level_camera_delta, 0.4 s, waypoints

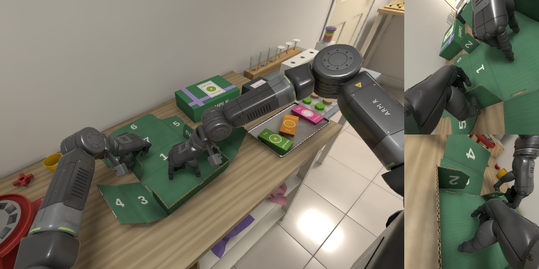R -83 568 394, -1 100 0, -99 -1 -11, 51, tips 15 0 126, 14 87 128, 6 45 62, -10 42 56, -22 42 51. L -233 540 440, -10 98 17, -63 7 -77, 15, tips 17 -25 107, 17 -68 108, 6 -44 74, -10 -40 66, -21 -39 59. Base. Camera 585, -3 70 71, 100 4 0

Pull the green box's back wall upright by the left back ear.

R504520501500500499485t500514501i501494500m500500500r500500500l501500500 L477506487499503510499t500500500i500500500m500500500r500500499l500500500 B500500500
